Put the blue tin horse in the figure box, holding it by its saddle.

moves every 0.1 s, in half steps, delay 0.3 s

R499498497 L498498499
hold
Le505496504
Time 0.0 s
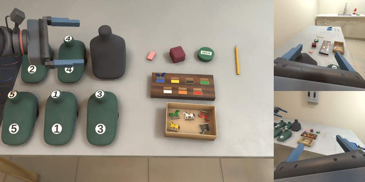C560 R578603256487523596592466521110e579652093 L456617358593529522516524404110e283632345

hold
Le503494504
R496498498
hold
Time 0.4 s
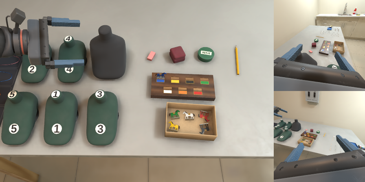C560 R578603255487523596592466521110e579652093 L457617358593529522516524404110e283630345

Re503494499 Le503496504
L496498498
hold
hold
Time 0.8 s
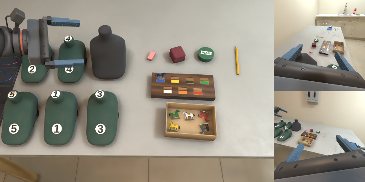C560 R578603256487523596592466521110e579652093 L457617358593529522515524404110e282629344

Le504500506
hold
Le503496504
hold
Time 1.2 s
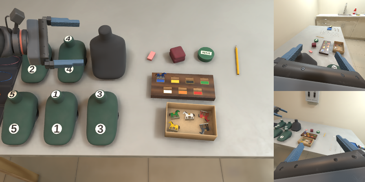C560 R578603256487523596592466521110e579652093 L456617358593529522515524404110e282627344

hold
hold
Re504494502 Le505498504
hold
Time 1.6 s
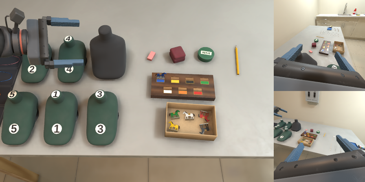C560 R578603255487523596592466521110e578652094 L456617358593529522515524404110e282626344

hold
hold
hold
Re504494502 Le505496504
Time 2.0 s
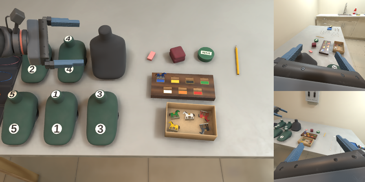C560 R578603256487523596592466521110e579652094 L456617358593529522516524404110e281625343

hold
hold
hold
hold
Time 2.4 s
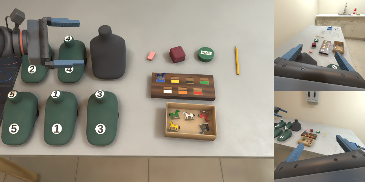C560 R578603256487523596592466521110e579653094 L456617358593529522516524404110e281624343

hold
L508498502501502494500
L522500504501504487500
L540504508500510480500
L554506512502514472495
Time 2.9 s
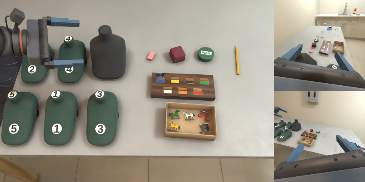C560 R578603256487523596592466521110e579653094 L456617358593528522515524404110e282624344

L564510514502516468500
L573516514501518470487
L584526515497518479500
L585534516496516489491
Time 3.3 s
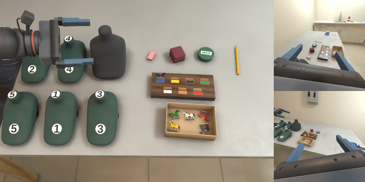C560 R578603256487523596592466521110e579653094 L467618361598512515512523403110e289630351

L567530512497512501500
L540522508498506510500
L527518504496502514500
R497496496 L527522504495502515500e538480522
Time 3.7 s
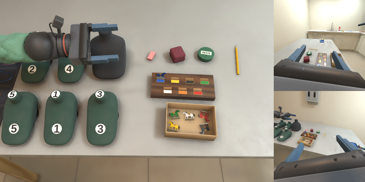C560 R578603256487523596592466521110e579653094 L485625364600499501501519402088e306637361

L532528506497502521492
L534534507495502529500
L533538505495502535492
R498496495 L527538504496500538500
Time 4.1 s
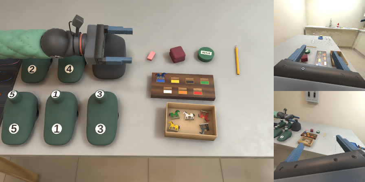C560 R578603255487523596592466521110e578653094 L492630365600510499497516401080e313631366

L523538502496498538491
L522538501496498538500
L517536501496498538492
L514536502496498538500
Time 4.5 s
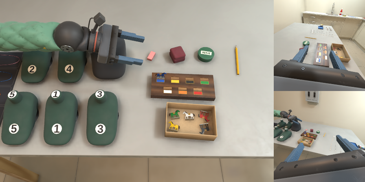C560 R578603255487523596592466521110e578653094 L500639367594535497492512401063e324626371

R496498498 L512536499496498538492
L511538501496496538500
L509536500495496533493e560480517
L507532499496498531500e557482516
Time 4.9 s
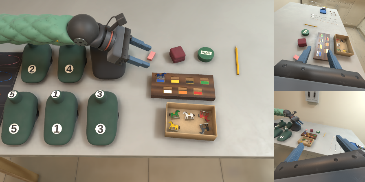C560 R578603255487523596592466521110e578653094 L504648367580560496491506401047e336623376

L503524499497498525500e552482511
L500516500499500517500e536494508
L498508499500500509500e524498505
Le516500503
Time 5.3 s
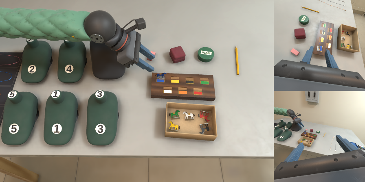C560 R578603255487523596592466521110e578653094 L506656367563578496492501400040e346618378

hold
L498496499500500500500
hold
L502504501
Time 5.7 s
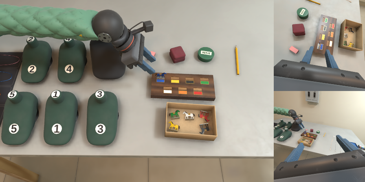C560 R578603255487523596592466521110e578653094 L506658367558581496492500400040e348618379

L509514500
L516524499500498500497
L522534499
L522536499
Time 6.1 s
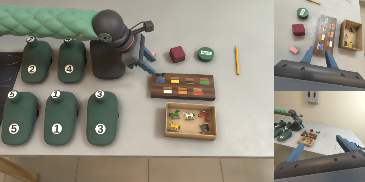C560 R578603255487523596592466521110e578653094 L507659367558581496492500400040e350619379

L519528498500500500494
L512518499500500500487
R496496498 L507510499
L504506500500500500494
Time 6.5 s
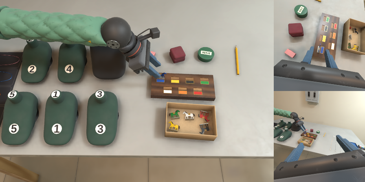C560 R578603255487523596592466521110e578653094 L512667367558582496493500400031e355621380

hold
L498500499
L498498499500500500482
L498498499
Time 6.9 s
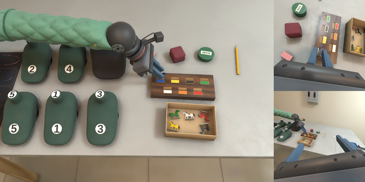C560 R578603255487523596592466521110e579653094 L514669367558582496493500400018e357622380

hold
hold
hold
hold
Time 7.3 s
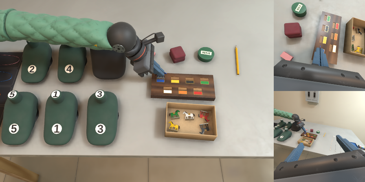C560 R578603255487523596592466521110e579653094 L514669367557582496493500400001e357622380

L496496498
L495496497
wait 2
L497496501
hold
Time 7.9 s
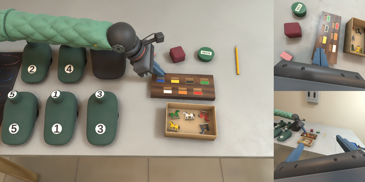C560 R578603255487523596592466521110e579653094 L514669366557582496493500400001e357622380

L497492501
L498484499
L499468497e506484501
L501454494
L509444476500502500500
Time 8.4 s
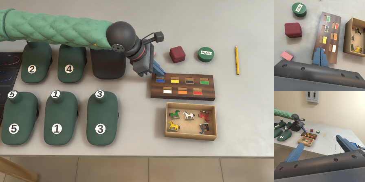C560 R578603255487523596592466521110e579653094 L514668367557582496493500400001e356622380

L519442454500504500500
L530462430500504500500
L536486418500506500500
L541496409500508500500e568490505
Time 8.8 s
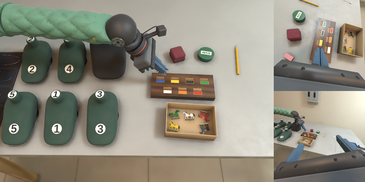C560 R578603255487523596592466521110e579653094 L517657361557582495492500400001e360616380

L541496407498506499500e573490503
L541496409499506497500e572490501
L539500408501506498500e575498500
L537504416500506500500e576504498
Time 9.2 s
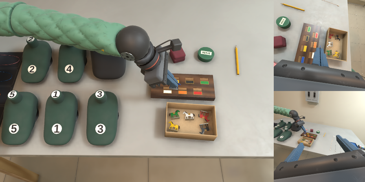C560 R578603256487523596592466521110e578653094 L526655342557582492487500401001e373613381

L533512425e570508497
L520520452500502500500e547512498
L507518477e525508498
L499512493
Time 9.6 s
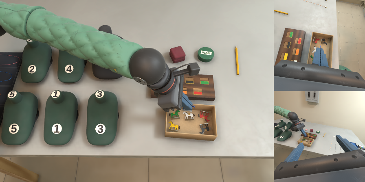C560 R578603255487523596592466521110e578653094 L534658324557582490483500401001e387613381

hold
hold
hold
L497512501
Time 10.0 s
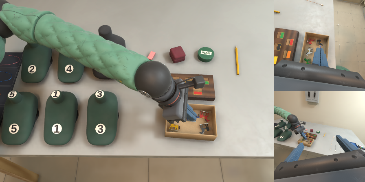C560 R578603255487523596592466521110e579652094 L535661321557582490483500401001e390613380

L497526501
L497540501
L498546499
L498538499
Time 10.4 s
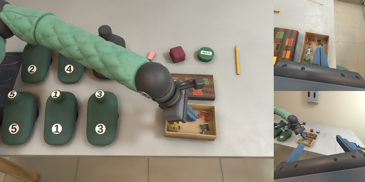C560 R578603255487523596592466521110e579652094 L535664321557582490483500401001e390615380

L498524499
L496514498
L496506498
hold
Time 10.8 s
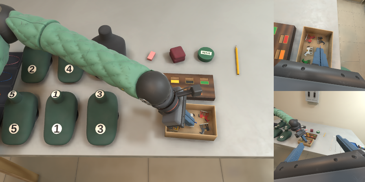C560 R578603255487523596592466521110e579652094 L535672321557582490483500401001e391620381

hold
hold
L497498501501500498517
hold
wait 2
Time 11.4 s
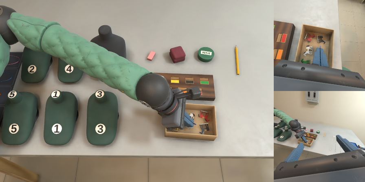C560 R578603255487523596592466521110e579652094 L535673321557582490483500401001e390621381

L498492499
L498484499
L496468500e505480498
L493450501
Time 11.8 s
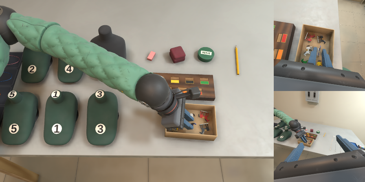C560 R578603255487523596592466521110e579652094 L535673321557581490483500401018e390621381

L487432500500500500511
L479418501
L471410504500500500528
L467414504e475460497
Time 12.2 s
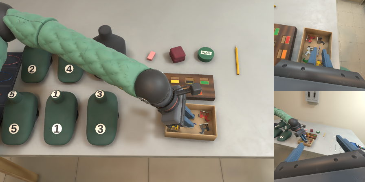C560 R578603255487523596592466521110e579652094 L534666321557581490483500401018e389615381

L470426503498500499521
L479448503
L486472502
hold
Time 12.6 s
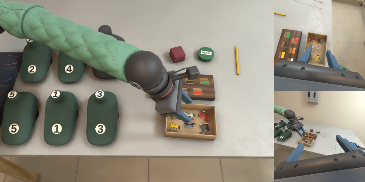C560 R578603255487523596592466521110e579652094 L529647322557581490483500401059e382607380

hold
hold
hold
hold
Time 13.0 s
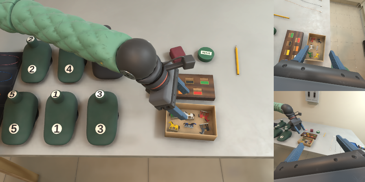C560 R578603255487523596592466521110e579652094 L527642322557581490483500401070e381606380

hold
hold
hold
hold
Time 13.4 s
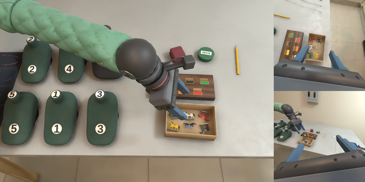C560 R578603255487523596592466521110e579652094 L527642322557581490483500401070e381606380

hold
hold
hold
hold
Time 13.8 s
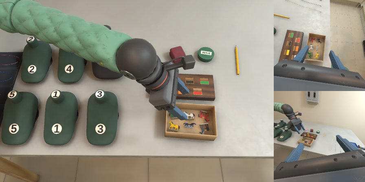C560 R578603255487523596592466521110e579652094 L527642322557581490483500401070e381606380

done
